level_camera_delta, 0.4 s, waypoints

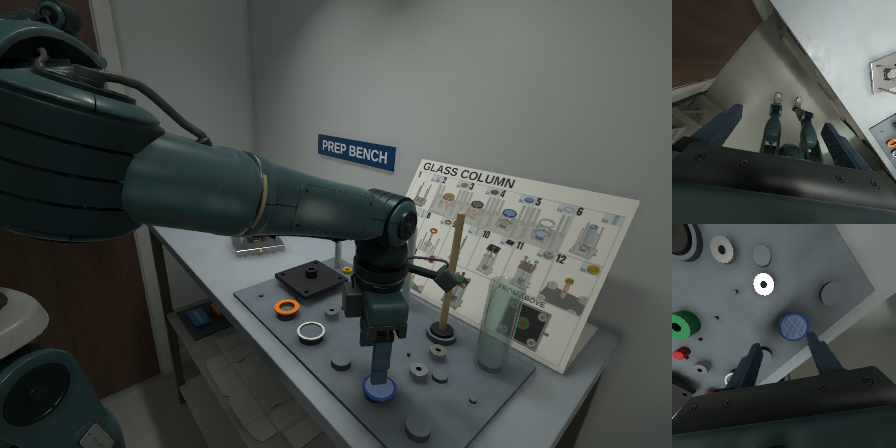R 62 347 390, 0 100 1, 13 1 -99, 62. L -614 73 873, 0 100 0, 97 0 -25, 110. Base. Camera 412, 1 36 93, 100 -3 0

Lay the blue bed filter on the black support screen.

R511504485499501500500 L500501500
